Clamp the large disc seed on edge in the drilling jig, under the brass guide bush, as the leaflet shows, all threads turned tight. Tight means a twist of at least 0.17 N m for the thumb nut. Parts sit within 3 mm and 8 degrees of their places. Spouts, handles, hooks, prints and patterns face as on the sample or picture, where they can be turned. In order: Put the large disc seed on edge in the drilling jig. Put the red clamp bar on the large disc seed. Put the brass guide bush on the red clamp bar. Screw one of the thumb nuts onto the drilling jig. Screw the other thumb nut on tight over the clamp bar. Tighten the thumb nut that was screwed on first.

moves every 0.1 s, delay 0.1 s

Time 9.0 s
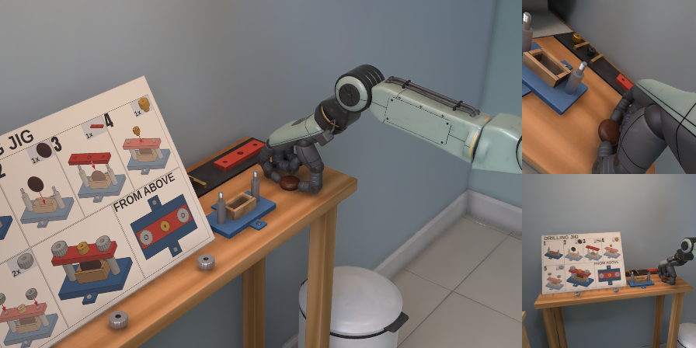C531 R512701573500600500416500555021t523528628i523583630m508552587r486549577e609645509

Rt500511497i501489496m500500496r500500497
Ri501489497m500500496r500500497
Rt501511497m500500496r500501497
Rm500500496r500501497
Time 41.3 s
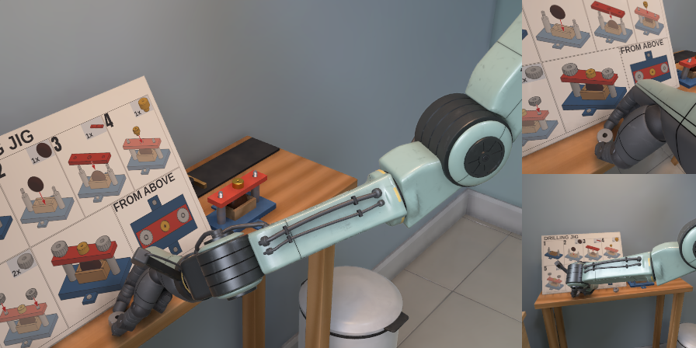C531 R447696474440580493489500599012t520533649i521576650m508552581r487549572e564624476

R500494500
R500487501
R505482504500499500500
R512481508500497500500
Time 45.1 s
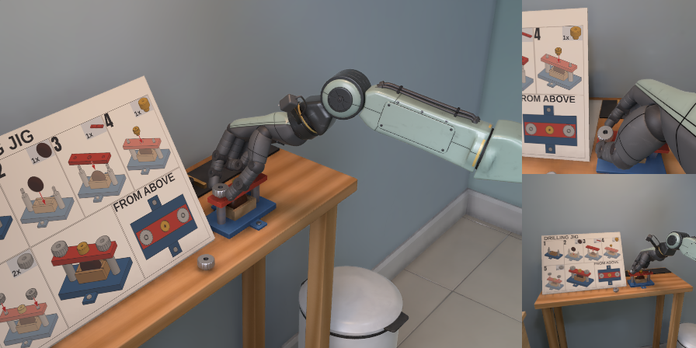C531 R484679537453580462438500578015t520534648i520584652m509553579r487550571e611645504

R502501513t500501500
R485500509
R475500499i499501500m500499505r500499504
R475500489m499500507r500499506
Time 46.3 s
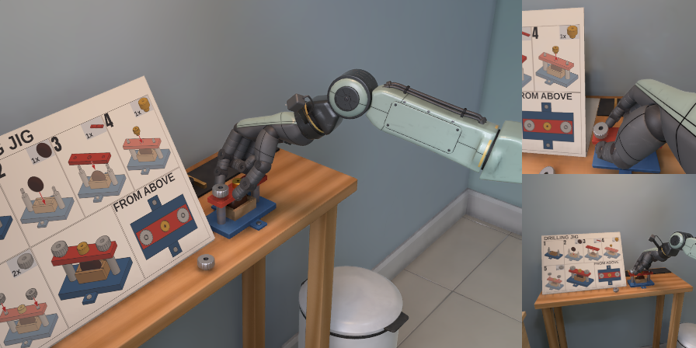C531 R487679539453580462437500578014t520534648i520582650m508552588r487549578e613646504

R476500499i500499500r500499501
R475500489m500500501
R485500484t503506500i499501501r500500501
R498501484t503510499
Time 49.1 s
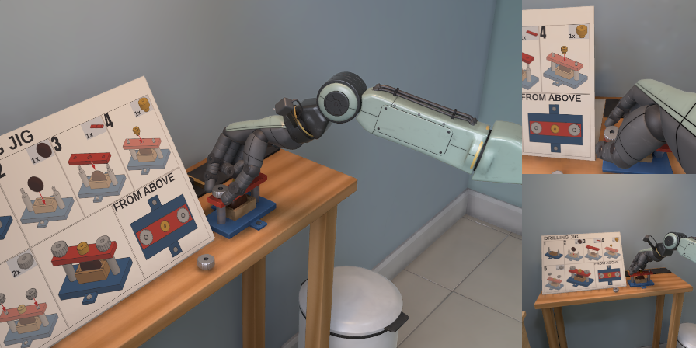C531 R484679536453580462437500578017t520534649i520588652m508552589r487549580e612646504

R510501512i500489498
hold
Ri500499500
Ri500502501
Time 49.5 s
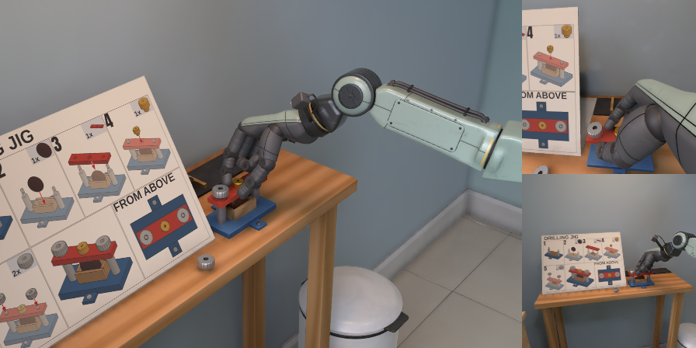C531 R488680541453580462437500578012t520534649i521577649m508552589r487549580e613646504

R499500501
R492500503i500501500
R482500504
R476501497
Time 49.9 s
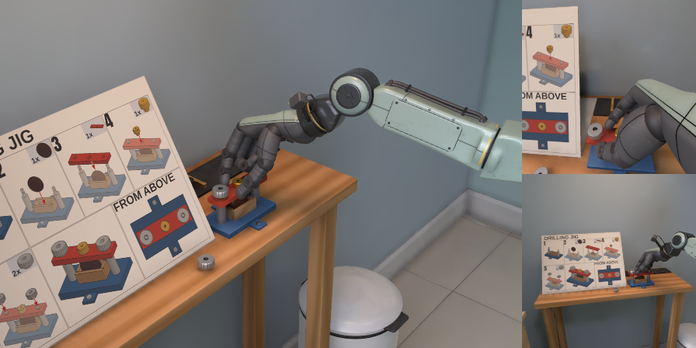C531 R486680541453580462437500578013t520534649i521579650m508552589r487549580e612645505

R476500489
R485500484
R498501484t503509499
R514500492
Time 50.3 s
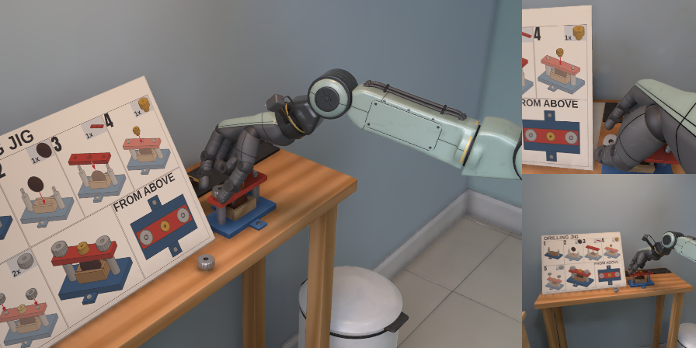C531 R478680537454580462437501578016t519530649i521578650m508552589r487549580e606644506

R525499501t501501500
R524499511t500499500
R517501517i500492499
R501501514i500490498
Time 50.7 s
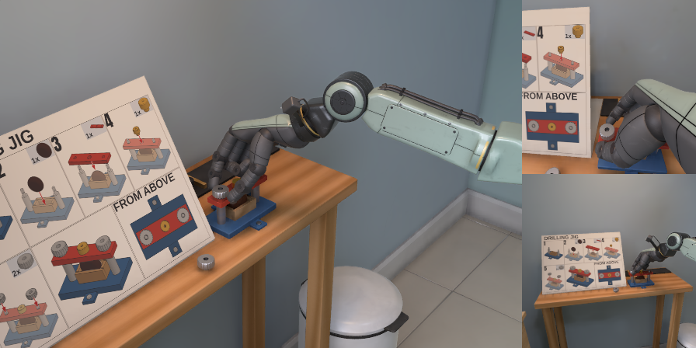C531 R486680539453580462437500578015t520534649i520584651m508552589r487549580e613646504

R485500508i500495499
R476500498i500499500
R475500489i500501500
R485500484
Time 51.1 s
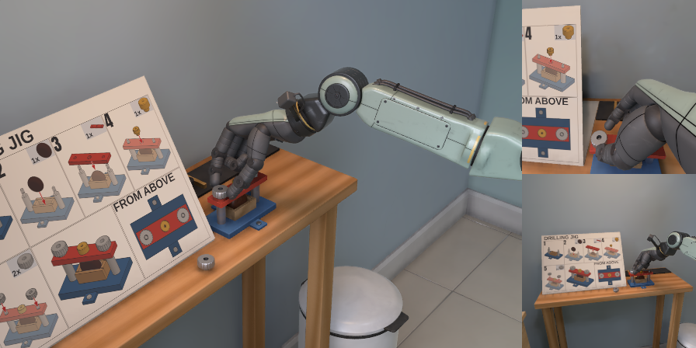C531 R480680540454580461437501578020t517526649i521578650m508552589r487549580e606644506

R498501485t503509499i500501500
R514500492t501504499
R526499501t500501500
R524499511
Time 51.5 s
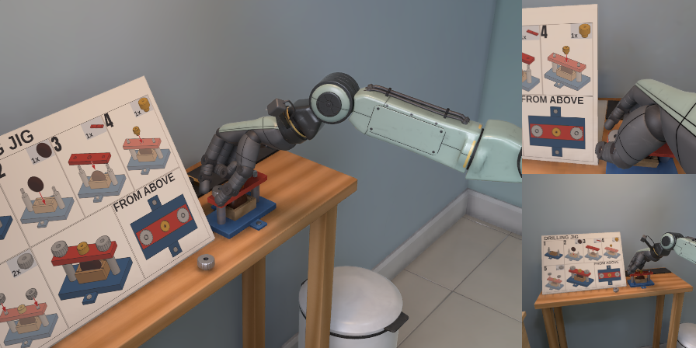C531 R480680535454580462437501578012t520534648i521578650m508552589r487549580e609645505

R517501517i500492499
R501501514i500489498
R485500509i500495499
R476500498i500499500
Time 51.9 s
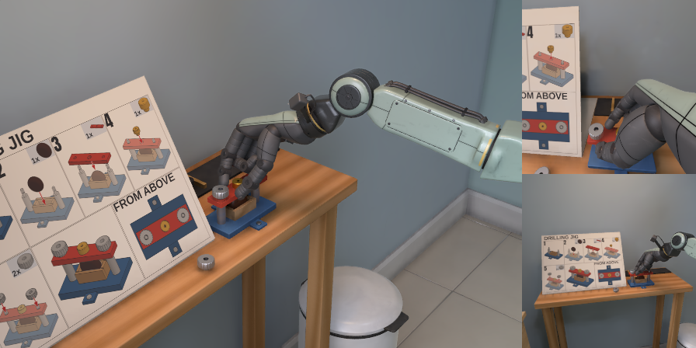C531 R485680541453580462437500578012t520534649i521578650m508552589r487549580e610645505

R475500489i500502501
R484500484
R497500484t505509499
R514500492
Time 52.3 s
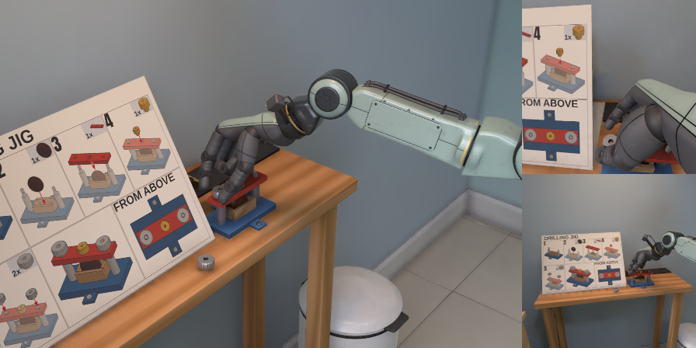C531 R478680537454580462437501578016t518530649i521579650m508552589r487549580e606644506

R526500501t501501500
R524499511t500499500
R518501517t499499500i499492498
R511501512i500489498
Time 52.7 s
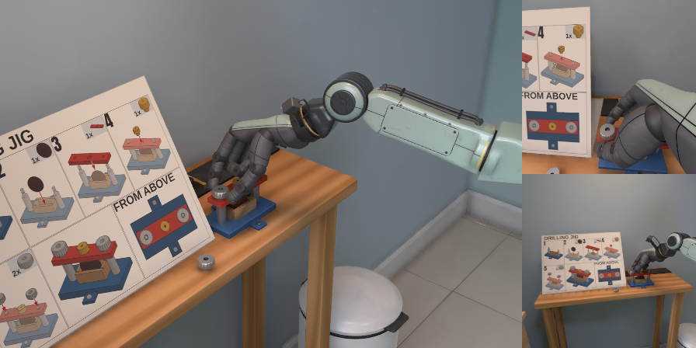C531 R485680537453580462437500578016t520534649i520587652m508552589r487549580e612646504

hold
Ri500499500
Ri500501500
R500498501t500498500i500503500
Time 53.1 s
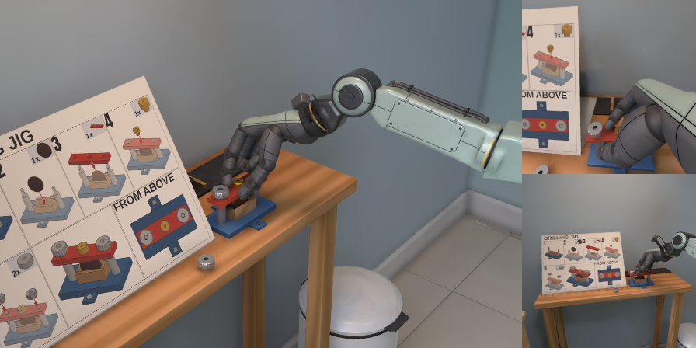C531 R488680540453580462437500578012t519534649i521577650m508552589r487549580e614646504

R502490500t500495500i499506500
R503481496500502500500t500495500i499506500
R501483482501507499500t500496500
R498491467501512498500
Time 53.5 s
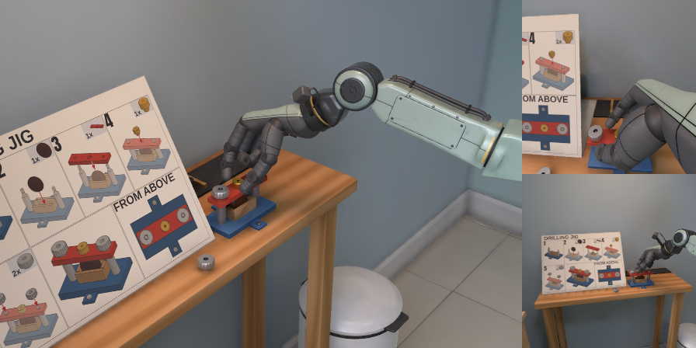C531 R488675539452580463440500580019t519529649i520583650m508552589r487549580e615646502

R497500459501514498500
R496508458501515498500
R496516461501514499500
R497527467501512499500
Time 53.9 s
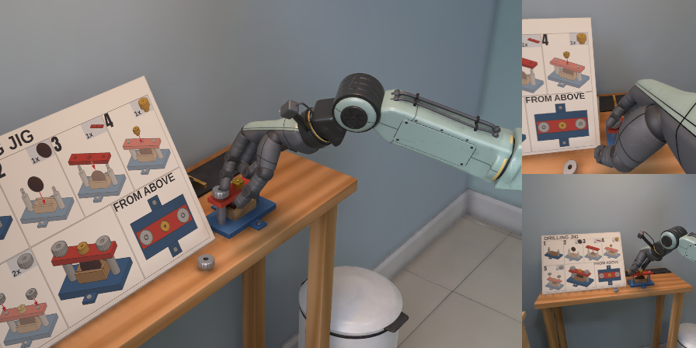C531 R487675524449582474456501590021t519528649i520584650m508552589r487549580e617646500

R498532475500509499500
R498526483500506499500
R499517491
R500507497499501500500
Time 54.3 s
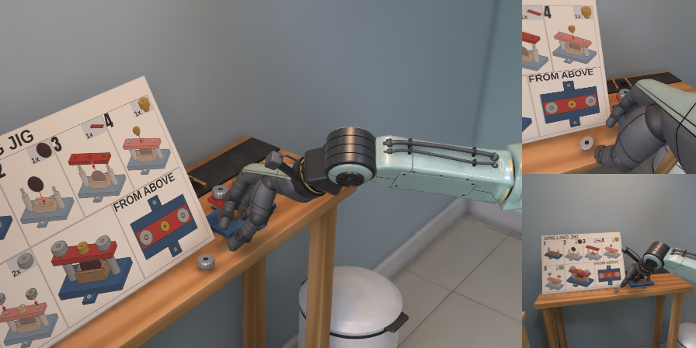C531 R486688512447583484470500595021t519528649i520584650m508552589r487549580e615646498

hold
hold
hold
R490508497
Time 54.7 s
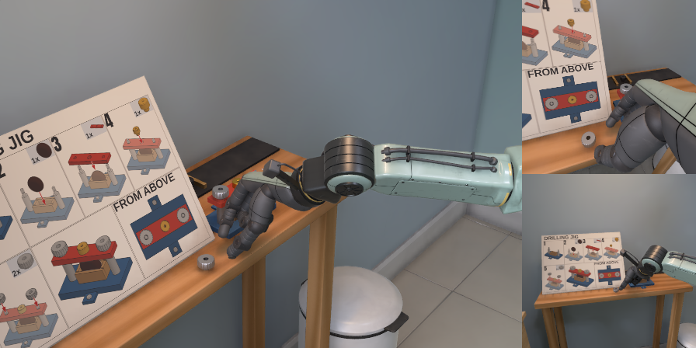C531 R486689512446583483470500596021t519528649i520584650m508552589r487549580e615646498

R480516494
R479517494501500500500
R484515495
R492509497
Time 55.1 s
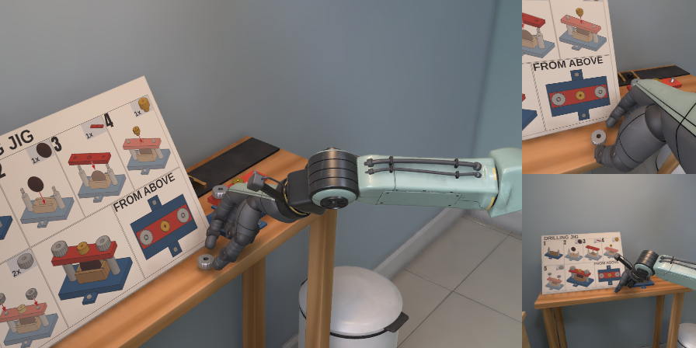C531 R479695510446583484470500596021t519528649i520584650m508552589r487549580e607645497

hold
hold
hold
Rt499502500i500498500
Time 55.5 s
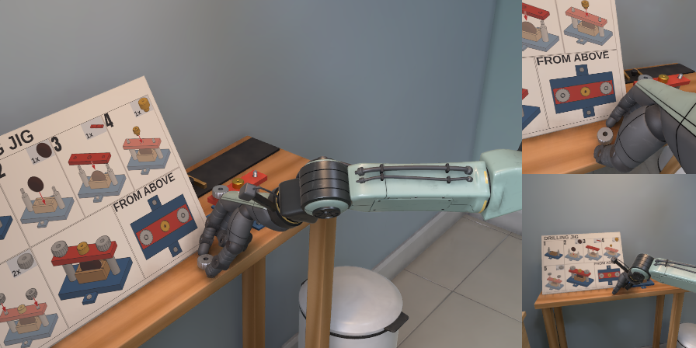C531 R478696510446583484470500596021t520528649i520584650m508552589r487549580e606645497

Rt500505500i501495500
hold
Rt499505500i500495500
R499500500t499504500i500495500
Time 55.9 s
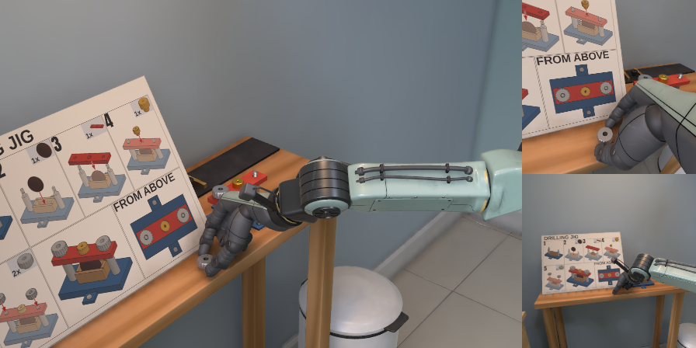C531 R478696510446583484470500596015t520532649i521580650m508552589r487549580e606645497

Rt499504500i500495500
Rt500501500i500499500
Rt500505499i501495499m500500499r500500499
Rt500509497i501491497m500500496r500500496
Rt501511497i502489497
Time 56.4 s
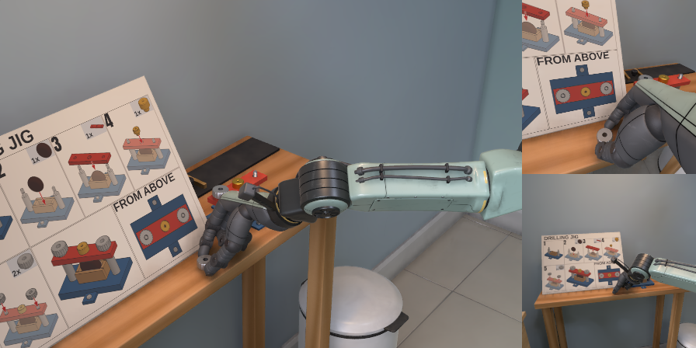C531 R477696510446583484470500596012t520534649i521577650m508552589r487549579e606645497

Rt500507498i501493498m500500496r500500496
Rt500504499i500497499m500500496r500500497
Rm500500496r500500497
Rm500500496r500501497
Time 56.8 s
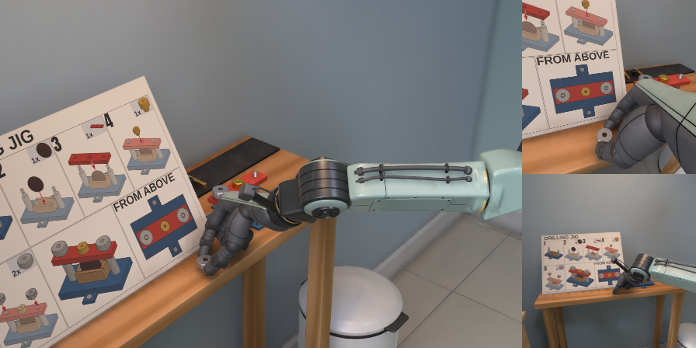C531 R477696510446583484470500596012t520534648i521577650m508552584r487549574e606645497

Rm500501497
hold
R500499500
R500494500
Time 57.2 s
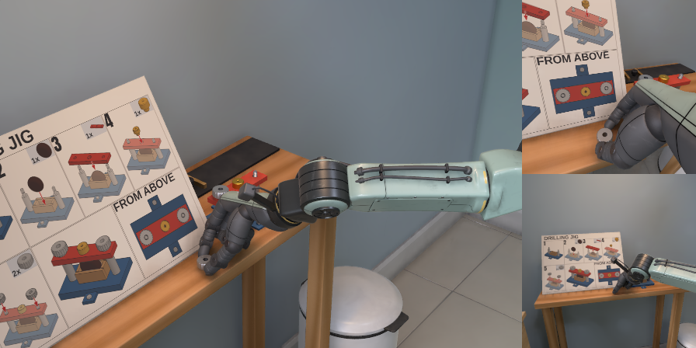C531 R477696510446583484470500596012t520534648i521577650m509553580r487550571e606645497

R501486501
R508478504500498500500
R516473509500496500500
R524473520500493500500t501505499i501495499r500501499
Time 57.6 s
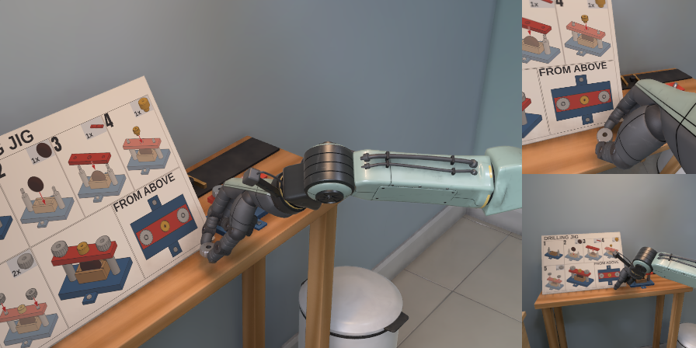C531 R481688511447583482468500595012t520534648i521577650m509553580r487550571e611645498

R528475531500491500500t501507499i501494499m500500499r499501498
R526480538500490500500t501508498i501492498m500500498r499501498
R521483541500489500500t500509498i501491498m500500497r500501498
R517487543500490500500t501510497i502489497r500501498
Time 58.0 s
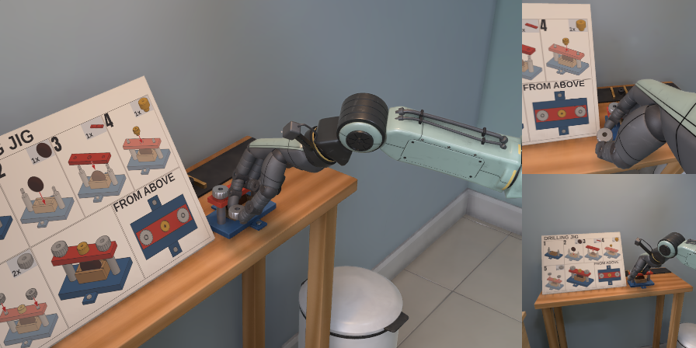C531 R491679525450583475455500590012t520535648i521577650m509553578r486551569e620646499

R514490544500491500500
R510493546501491500500t501511498i502489497m500501499
R506497548501491500500
R502500543501493500500
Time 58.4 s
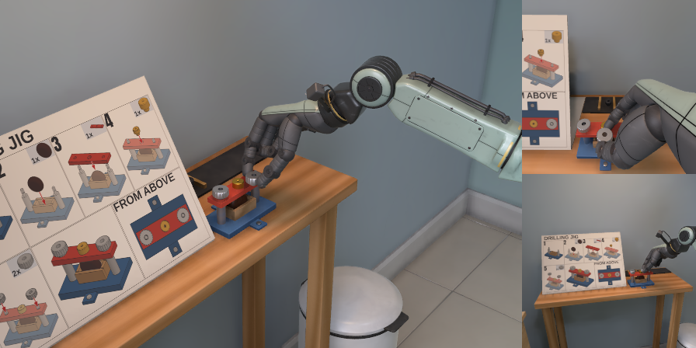C531 R497675544454583468443500582012t520535648i521576650m509554576r486552568e620646501

R499502532501495500500
R498502518500497500500
R499501506
Rt501509498i501491498
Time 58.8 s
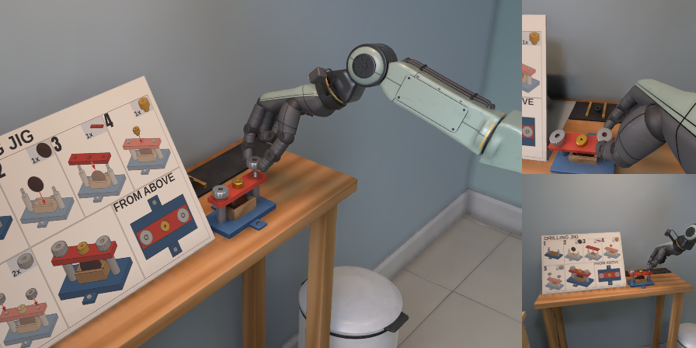C531 R497676556456583464437500578012t520535649i521576650m509554576r486552568e613645506

Rt501506499i500494499
Rt501505499i500495499m500499501r500499501
R500501501m500499502r500499502
R500503501t501505499m500499503
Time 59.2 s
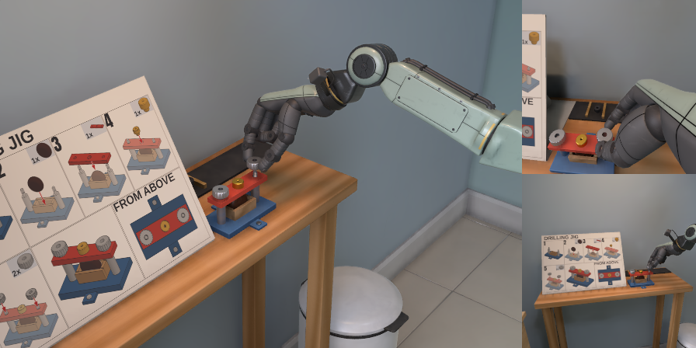C531 R497676556456583465437500578012t520535649i520577650m509554576r486551568e613645506

R501506501499500500500r500500502
R501510501
R500508500
R500504500
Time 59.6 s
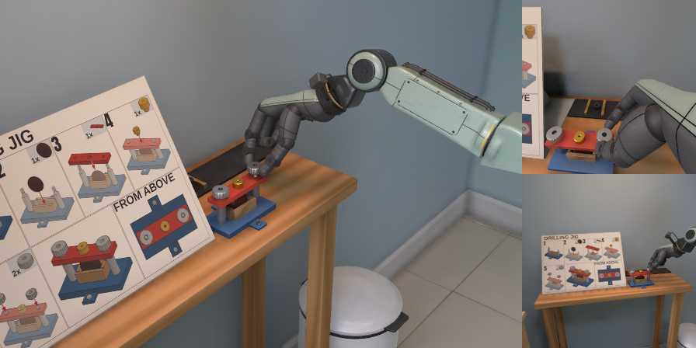C531 R497679557456582464437500578012t520534649i521577650m509553579r486551571e613645506

hold
hold
hold
R505500494t500503499i500498499
R511500491t499500500i500501500
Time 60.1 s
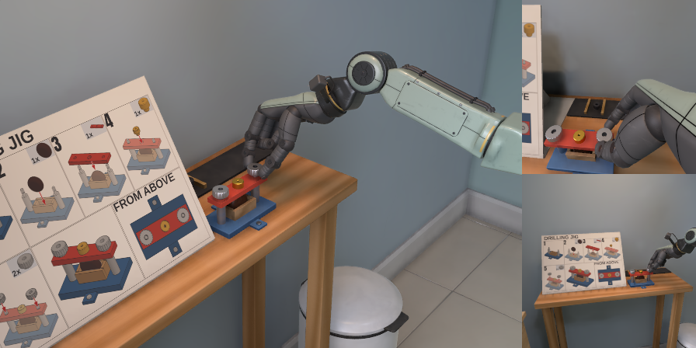C531 R497679556456582464437500578012t521536649i520579651m509553579r486551571e614646506

R514500500t500498501
R512501511t500496500
R499501512t500497500i500495499
R483500508m500500501r500500501
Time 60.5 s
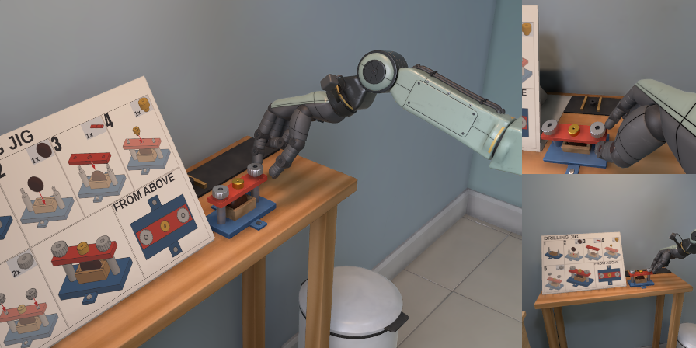C531 R501679559456582464437500578014t520533649i520579650m509553579r486551571e615646506

R475500498t499500500m500501504r500498505
R476500488m499501505r500499506
R486500483t502507499r500499505
R500501485t503510499m500500502
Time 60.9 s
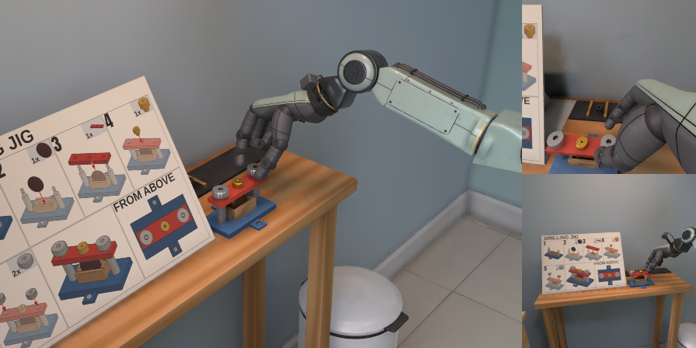C531 R492679555457583464437501578017t519530649i520579650m508554583r486550576e610645508

R516500493500500500500m500500502
R526499503t500501500m500500502r500499501
R523499512i500499500m500500503r500499502
R515501516
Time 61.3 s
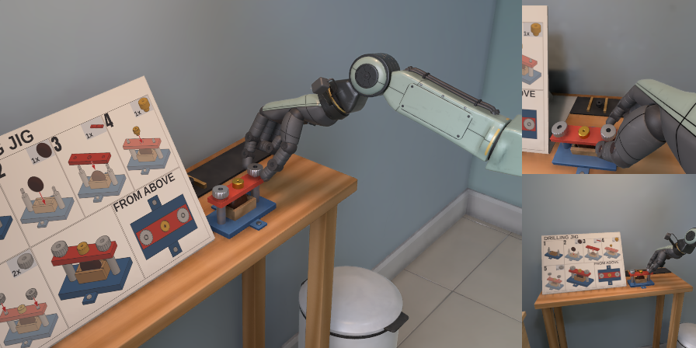C531 R500679556456582464437500578016t520534649i519586651m508554586r486548578e616646505

R499501513t500499500i501490498
R484500508i501496499m500499502
R476499498i500499500
R476500488i500502500
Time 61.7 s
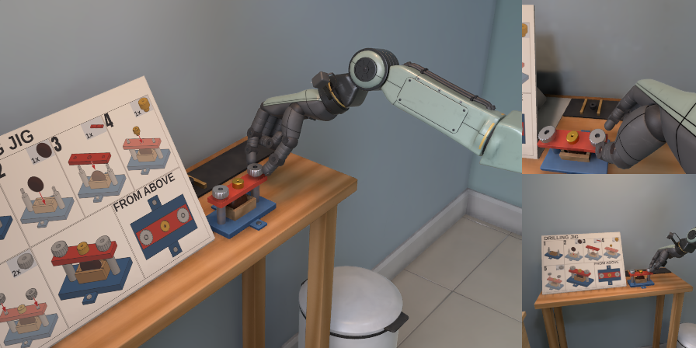C531 R497679559457583464437501578015t518531649i521577650m508553588r486548579e613645507

R486500483t503506499m500500501
R499501485t503510499
R515501493
R526500502t500501500r500500501
